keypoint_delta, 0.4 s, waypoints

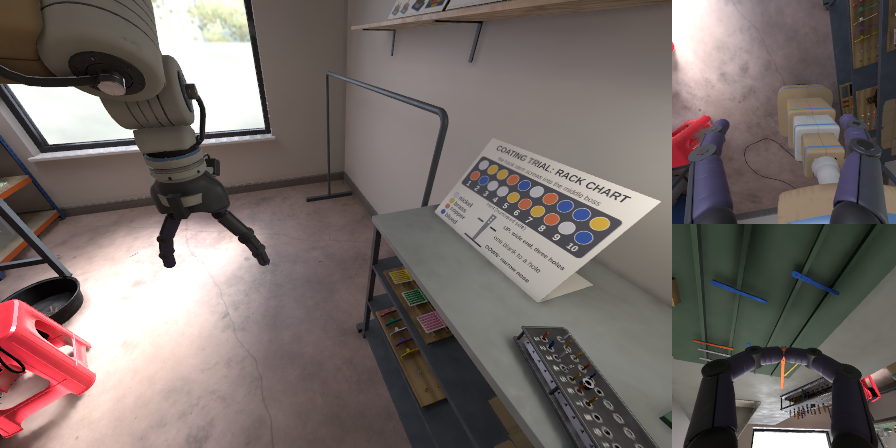R 676 449 9, -24 94 24, -79 -4 -61, 0, tips 0 -9 129, 0 8 130. L -192 276 282, 0 100 0, 100 0 3, 126, tips 0 75 146, 0 -74 147. Base. Head -2 36. Camera 1334, 0 59 81, 100 0 0

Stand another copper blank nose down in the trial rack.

R424495522457475529461462555t500504498i500493496 L500500500501500501501500501 B500500500
